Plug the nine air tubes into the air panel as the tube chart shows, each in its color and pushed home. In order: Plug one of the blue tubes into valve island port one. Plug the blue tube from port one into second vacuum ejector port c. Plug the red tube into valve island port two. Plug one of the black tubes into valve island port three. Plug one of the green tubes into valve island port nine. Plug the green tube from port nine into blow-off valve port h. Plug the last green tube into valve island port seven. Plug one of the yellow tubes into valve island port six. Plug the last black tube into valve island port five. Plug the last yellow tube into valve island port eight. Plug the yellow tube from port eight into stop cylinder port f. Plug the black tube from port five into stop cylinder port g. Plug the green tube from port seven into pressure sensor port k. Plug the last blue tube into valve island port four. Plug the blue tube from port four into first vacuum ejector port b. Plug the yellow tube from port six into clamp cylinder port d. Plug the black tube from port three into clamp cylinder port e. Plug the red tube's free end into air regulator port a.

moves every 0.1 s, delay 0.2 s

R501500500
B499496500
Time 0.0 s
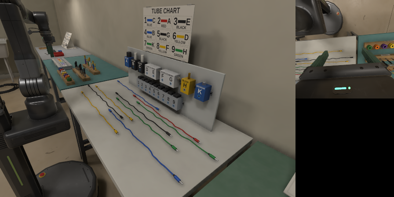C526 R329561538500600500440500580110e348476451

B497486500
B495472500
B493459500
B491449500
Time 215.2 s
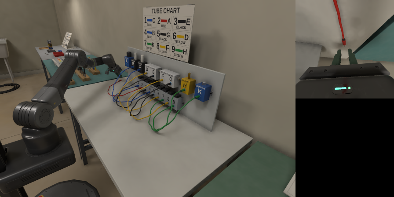C526 R432627621528582550413500550022e386557507

R501498498
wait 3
R500501499
R500504499
R500508499
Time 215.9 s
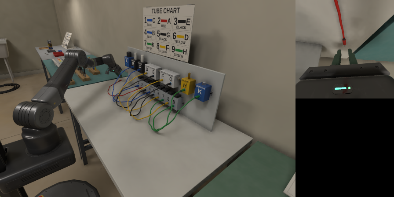C526 R432626621528582550413500550022e386557507

R499512498
R499515498
R499516499
R500512499
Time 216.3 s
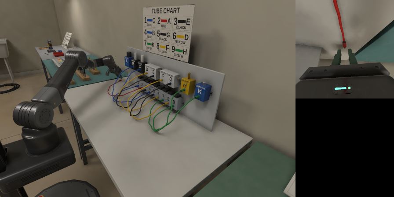C526 R432630621528582550413500550022e386559508

R500507499
R500502498
hold
hold
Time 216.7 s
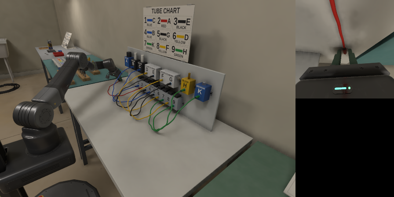C526 R432636621528582550413500550022e386561509

R500499499500499500478
hold
hold
hold
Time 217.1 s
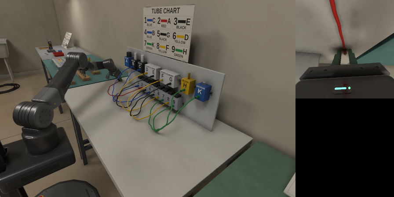C526 R432636621528582550413500549022e386561509

hold
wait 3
R500491498500503500500
R500482497500505500500
R501471492501506500500
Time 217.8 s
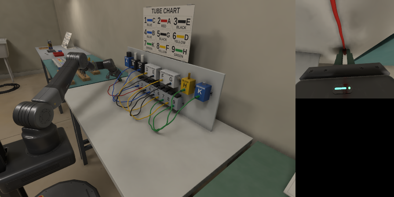C526 R432636621528582550413500549011e386561509

R503464484501507500500
R505459474500507500500
R506460468499506500500
R506461465499505500500
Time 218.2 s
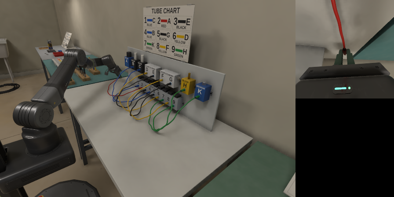C526 R433626618532582548417499556011e385554505

R506461464500505500500
R506460463500505500500
R506460463499505500500
R507461464499505500500
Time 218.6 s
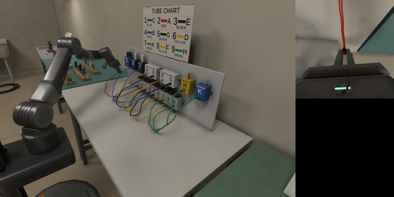C526 R436609604536582545422500563011e385535494

R507463466500505500500
R509470472500506500500
R511479481500508500500
R513491492499509500500
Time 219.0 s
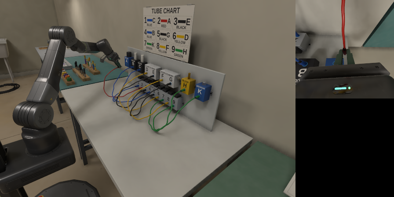C526 R439592589539582542427500568011e384521481

R514498500500509500500
R512502503500507500500
R508501502500505499500
R503500500
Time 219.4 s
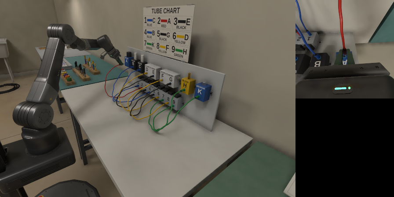C526 R444587585543582537435500576011e385520480

hold
hold
hold
R502499501
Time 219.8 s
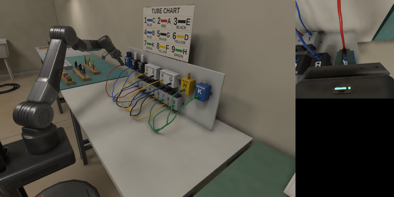C526 R446588586546582534440501580011e386522482

R504499503
R506499504
R508498504501500500500
R509499505
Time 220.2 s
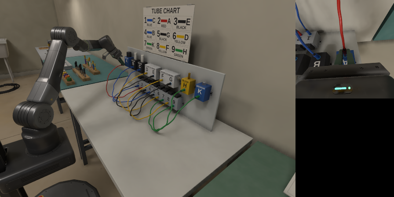C526 R448588587546582534440501580011e387523483

R509499506
R509499506
R509499506
hold
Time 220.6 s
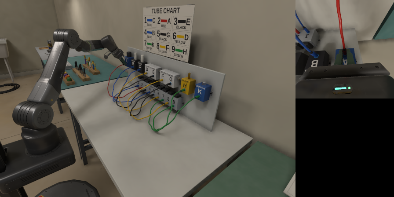C526 R450588589546582534440500580011e388526485

hold
R501499501
R499499499
R498499498
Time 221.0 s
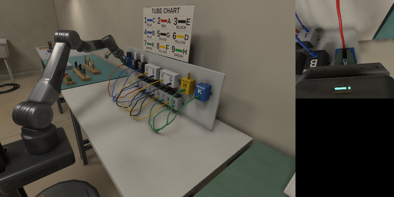C526 R451588590545582534440500580011e389528487

R499499498501500500500
hold
hold
hold
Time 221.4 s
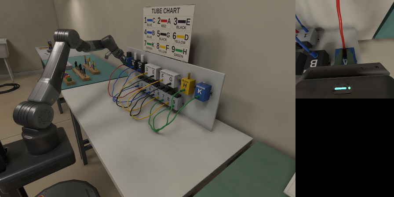C526 R451588590546582535440499580011e389526485

hold
R498499498
hold
hold
R498499498500500500510
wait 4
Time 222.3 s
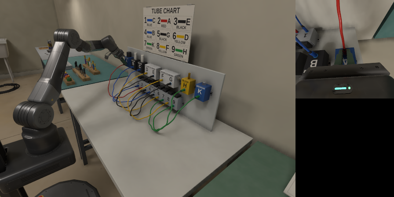C526 R451588590546581535440500580017e389526485

hold
R498496497
R494491494
R487483489
R479475484
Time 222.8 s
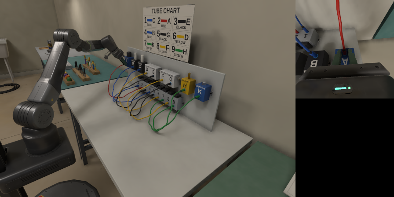C526 R450588589546582535440500580021e388526485

R472472478500500500528
R467474474
R463477471
R460479470
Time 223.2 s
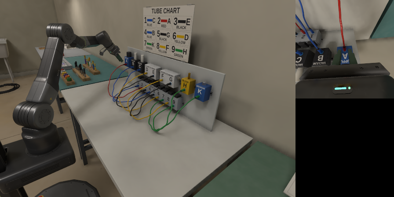C526 R442579583546581536440499580021e383518477

R460481469
R461482469
R464483472
R470485477
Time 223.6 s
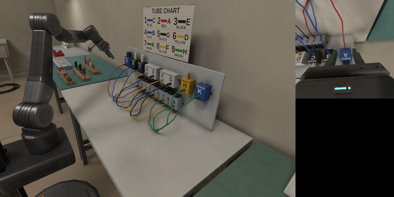C526 R425570571546581536440499580049e375507462

R479490483
R487494489
R493496494
R497498497
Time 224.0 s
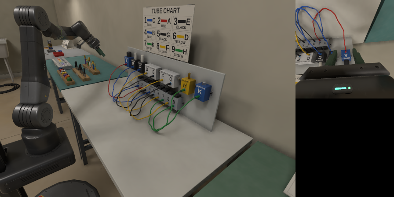C526 R413564561546581536440499580049e371501451

hold
hold
hold
hold
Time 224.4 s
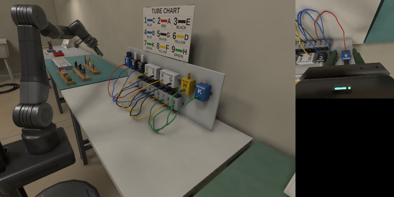C526 R411563559546581535440500580049e370500449

R501499499
R502499499
hold
hold
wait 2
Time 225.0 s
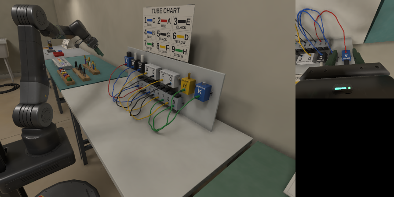C526 R411563559546582535440499580049e370500449

hold
hold
hold
hold
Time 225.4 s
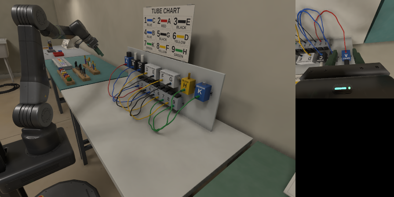C526 R411563559546582535440499580049e370500449

hold
hold
hold
hold
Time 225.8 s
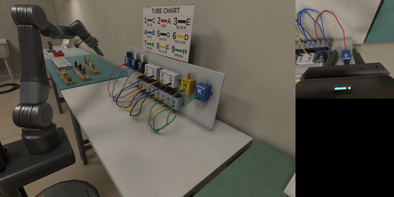C526 R411563559546582535440499580049e370500449

done
